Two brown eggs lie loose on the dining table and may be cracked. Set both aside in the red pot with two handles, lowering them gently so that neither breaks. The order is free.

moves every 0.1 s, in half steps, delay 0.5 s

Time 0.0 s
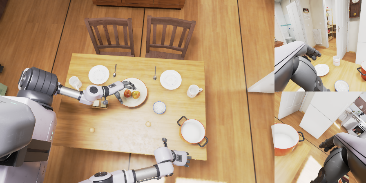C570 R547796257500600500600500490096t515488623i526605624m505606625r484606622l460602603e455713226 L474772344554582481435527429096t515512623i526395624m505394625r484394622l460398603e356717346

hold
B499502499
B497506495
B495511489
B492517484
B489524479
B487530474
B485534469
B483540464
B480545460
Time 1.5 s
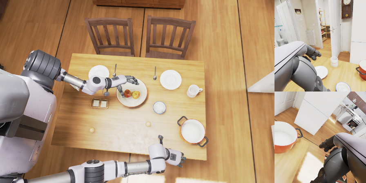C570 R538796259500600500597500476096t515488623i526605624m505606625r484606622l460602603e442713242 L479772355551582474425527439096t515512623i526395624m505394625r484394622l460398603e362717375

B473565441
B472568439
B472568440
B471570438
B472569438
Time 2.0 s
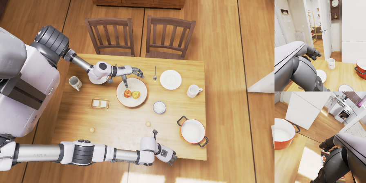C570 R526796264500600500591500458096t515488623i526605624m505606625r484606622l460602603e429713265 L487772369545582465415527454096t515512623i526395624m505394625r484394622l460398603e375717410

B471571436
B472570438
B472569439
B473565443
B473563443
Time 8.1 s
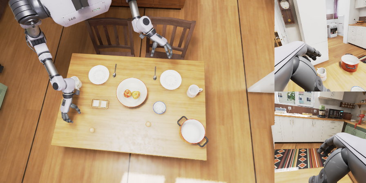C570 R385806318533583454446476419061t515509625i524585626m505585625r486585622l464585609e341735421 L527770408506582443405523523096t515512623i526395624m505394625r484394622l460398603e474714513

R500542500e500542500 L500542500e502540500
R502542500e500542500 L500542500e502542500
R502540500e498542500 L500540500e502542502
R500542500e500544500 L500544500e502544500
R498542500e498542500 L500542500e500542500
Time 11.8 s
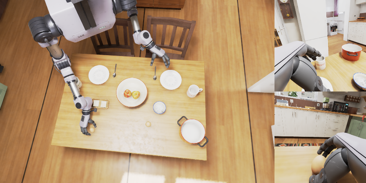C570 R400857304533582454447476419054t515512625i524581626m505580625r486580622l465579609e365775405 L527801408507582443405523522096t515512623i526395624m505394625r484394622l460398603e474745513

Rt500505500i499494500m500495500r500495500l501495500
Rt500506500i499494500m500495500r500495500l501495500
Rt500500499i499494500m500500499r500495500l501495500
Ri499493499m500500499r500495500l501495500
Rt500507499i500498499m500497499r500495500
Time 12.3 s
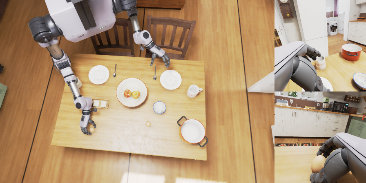C570 R400857304533582454447476419040t515517625i523573626m505572625r487572622l467571609e365775405 L527801408507582443405523522096t515512623i526395624m505394625r484394622l460398603e474745513

Rt500513499i500498499m500496500
Rt500510499i500500499m500497500
R500498500i500497499
R500490500m500496499
R500476500
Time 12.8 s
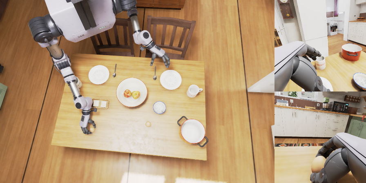C570 R400857304533582454447476419036t515517624i522566626m505570625r488564622l468564609e365775405 L527801408507582443405523522096t515512623i526395624m505394625r484394622l460398603e474745513

R500460500
R500446498
R502428492498504498500t501508499i500497500m500495498r500499499
R508416486498510498500
R514414478500518496500t501509498i500497499r500498499
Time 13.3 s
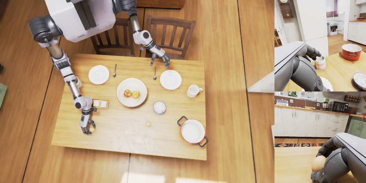C570 R400854304533582454447476419035t515519624i522568625m505571626r488563622l469563609e364775406 L527801408507582443405523522096t515512623i526395624m505394625r484394622l460398603e474745513

R518414470500522494500i500497499r500499500
R518420472500524494500
R514434480500520494500t501509499
R510450486500516496500
R506468492500510498500
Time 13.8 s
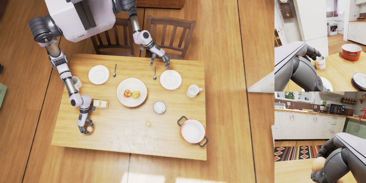C570 R401836301531582452441477423033t515520624i522566625m505570625r488562621l469563609e359774409 L527801408506582443405523523096t515512623i526395624m505394625r484394622l460398603e474745513

R504482496
hold
hold
hold
hold
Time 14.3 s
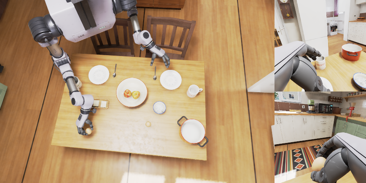C570 R404820296526581447428480433033t516520624i522566625m505570625r488562621l469563609e365775407 L527801408507582443405523522096t515512623i526395624m505394625r484394622l460398603e474745513

hold
B502501503
B507506510
B515514521
B523522532
B530530542
Rt499506500i500498500 B536536551
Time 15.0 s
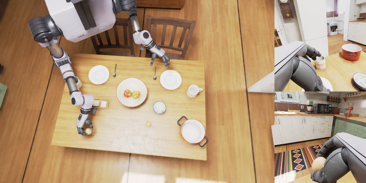C570 R405819296526581447428480434033t516520624i522566625m505570625r488562621l469563609e365775407 L527801408507582443405523522096t515512623i526395624m505394625r484394622l460398603e474745513

B540541558
Rt500507499 B544545565
R502500500 B546548569
B548550571
B548550571
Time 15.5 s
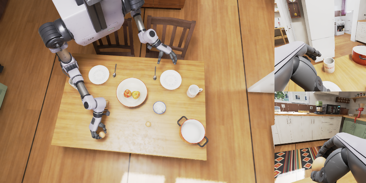C570 R439819288533581451437479425033t516520625i522566625m505570625r488562621l469563609e386775394 L546801415514582444403523510096t515512623i526395624m505394625r484394622l460398603e480745513

B547550570
B544546565
L496502502500500500500 B541542560
B536537554
B530531545
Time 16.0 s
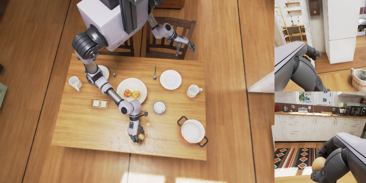C570 R508819287544581460458479412033t515520625i522566625m505570625r488562621l469563609e430775376 L580801436527582450404523486096t515512623i526395624m505394625r484394622l460398603e492745515

B524524535
B517516524
B509508513
hold
hold
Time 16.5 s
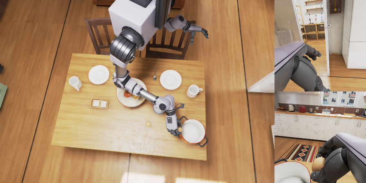C570 R565819300551581470477480405033t515520625i522566625m505570625r488562621l469563609e470775371 L604801461537582456409523466096t515512623i526395624m505394625r484394622l460398603e502745520

hold
hold
hold
hold
R508504498504500504500
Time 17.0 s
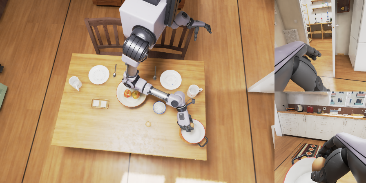C570 R576819304552581473481480404033t515520625i522566625m505570625r488562621l469563609e478775370 L608801466539582458410523462096t515512623i526395624m505394625r484394622l460398603e503745521

R518510494508500508500
R532518488512498516500
R540526486516498520500
R550530482518498524500t501508499r500500501
R554536482520498528500t501509498i500497499m500495498
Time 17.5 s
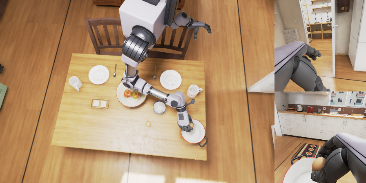C570 R576819304552581474481481404033t515520625i522566625m505570625r488562621l469563609e479775370 L608801467539582458410523462096t515512623i526395624m505394625r484394622l460398603e503745520

R554550484520498524500t501510498
R550564486516500520500
R536576490508500512500t501509499r500500499
R524576496
R510574500
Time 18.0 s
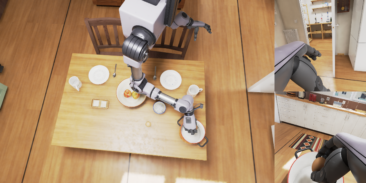C570 R587827300536592487485491401033t516520625i522566625m505570625r488562622l469563609e496775361 L608801466539582458410523462096t515512623i526395624m505394625r484394622l460398603e503745520

R504568500
R500550500
R498536500
R498522500
R500514500t500508499m500495499
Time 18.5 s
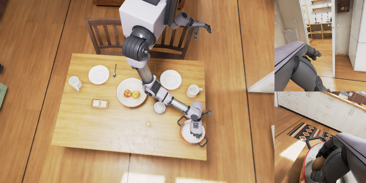C570 R595846298527596494486497401033t516520625i522566625m505570625r488562622l469563609e513771354 L608801467539582458410523462096t515512623i526395624m505394625r484394622l460398603e503745520

Rt499507499i500498500
Rm500496499
Rt500507499i500498499
hold
Rt500505499m500497499
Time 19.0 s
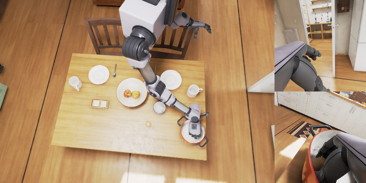C570 R595855298527596493486497401033t516520625i522566625m505570625r488563621l469563609e518769352 L608801466539582458410523462096t515512623i526395624m505394625r484394622l460398603e503745520

Rt500502500i500499501m500499500
Rt500499500i500500501m500501500
Ri500501500r500501500l500501500
Rt500499500m500501500r500502500l500502500
R500502500i500502500m500501500r500502500
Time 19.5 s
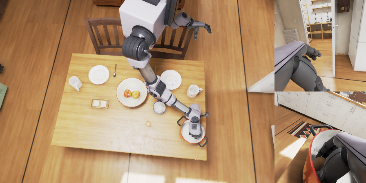C570 R595855298527596493486497401033t515520625i522566625m505570625r488563622l469563609e518769352 L608801466539582458410523462096t515512623i526395624m505394625r484394622l460398603e503745520

Rt500497500i500503500m500503500r500504500l499503500
Rt500494500i501508500m500506500r499508500l498508500
Rt500493500i501512500m500509500r499514500l497512500
Rt500496499m500506500r499512500l497512500
Rt500499500r499508500l498508500
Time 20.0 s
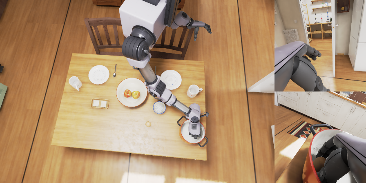C570 R595856298527596493486497401037t516518625i522567625m505572625r488564622l468565609e519769352 L608801466539582458410523462096t515512623i526395624m505394625r484394622l460398603e503745520

Rt500502500
hold
hold
R500482500
R500464500
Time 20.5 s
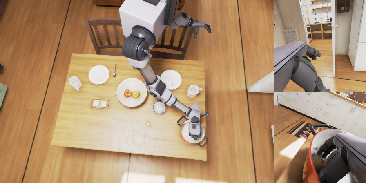C570 R595856298527596493486497401054t515511624i523580625m505581625r486579622l465579609e519769352 L608801466539582458410523462096t515512623i526395624m505394625r484394622l460398603e503745520

R498446500
R496434498
R490418500
R480408502
R460418510500506498500
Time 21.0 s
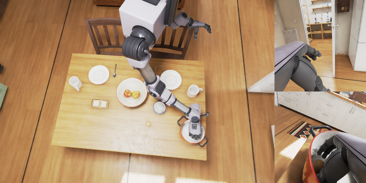C570 R595852298527596493486497401052t516513625i523580625m505581625r486581622l465580609e516770353 L608801466539582458410523462096t515512623i526395624m505394625r484394622l460398603e503745520

R438436520498512496500
R414468530496518496500
R400492534494522494500
R394504536492526494500
R394506536492526494500
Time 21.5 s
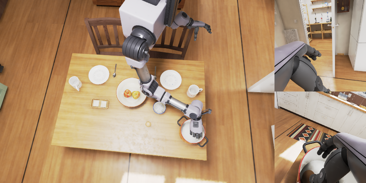C570 R591831299527596493485497401052t516513625i523580625m505581625r486581622l465580609e504774357 L609801466539582458410523462096t515512623i526395624m505394625r484394622l460398603e503745521

R396506536494526492500
R396506536494526492500
R396506536494526494500
R398506536494526494500
R398506536494526494500
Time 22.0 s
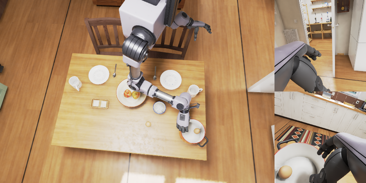C570 R566827308530594482466493406052t516513625i523580625m505581625r486581622l465580609e483776369 L608801467539582458410523462096t515512623i526395624m505394625r484394622l460398603e503745521

R396506536492526494500
R398506536492524494500
R396506536494524494500
R396504536494526494500
R400506534494526494500
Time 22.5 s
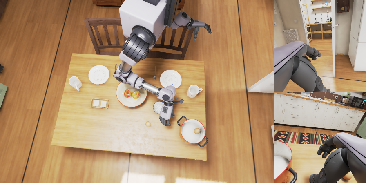C570 R539828317531590470444492417052t516513625i523580625m505581625r486581622l465580609e462771382 L608801466539582458410523462096t515512623i526395624m505394625r484394622l460398603e503745521

R414518526494522494500
R434528512494518496500
R464530498496512498500
R490528490
R504518492
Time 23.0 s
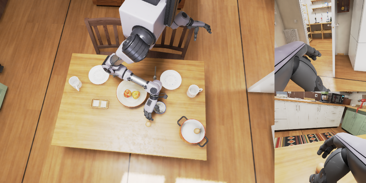C570 R512829326528586458427491433052t516513625i523580625m505581625r486581622l465580609e446761393 L608801466539582458410523462096t515512623i526395624m505394625r484394622l460398603e503745520

hold
hold
hold
R496510490t499498500i500502500m500501500r500501500l500502500
R492522482t499495500i500505500m500504500r500505500l499505500
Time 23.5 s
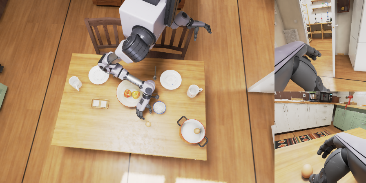C570 R503836326526584453421491440052t516513625i523580625m505581625r486581622l465580609e444760391 L608801466539582458410523462096t515512623i526395624m505394625r484394622l460398603e503745520

R494536470m500504500l499504500
R500550466t500497500
R508556464500502500500
R514554468
R516548474
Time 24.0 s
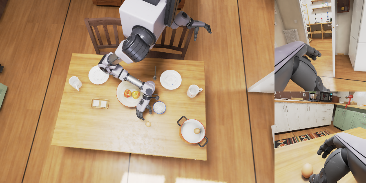C570 R502838324526585453421491440056t515511625i524582625m505582625r486582622l464583610e444760389 L608801467539582458410523462096t515512623i526395624m505394625r484394622l460398603e503745520

R512538480
R508530484
R506522488
R504512494
hold
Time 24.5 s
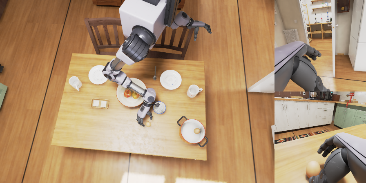C570 R504852316526584453420491440061t515509625i524585625m505585625r486585622l464585609e451766380 L608801466539582458410523462096t515512623i526395624m505394625r484394622l460398603e503745520

R500500500
hold
Rt500501500i500498500m500498500r500498500l500499500
Rt500504500i500495500m500495500r500495500l501495500
Rm500495500
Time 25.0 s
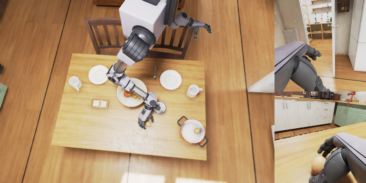C570 R506857313526584453420491440061t515509625i524585625m505585625r486585622l464585609e455768377 L608801466539582458410523462096t515512623i526395624m505394625r484394622l460398603e503745520

Rt500504500i500495500m500495500r500495500l501496500
Rt500504500i500495500m500495500r500495500l501496500
Ri500495500m500495500r500495500l501496500
Rt500504500i500495500m500495500r500495500l501496500
Rt500504500i500495500m500495500r500495500l501496500
Rt500504500i500495500m500495500r500495500l501496500
Rt500505500i500495500m500495500r500495500l501496500
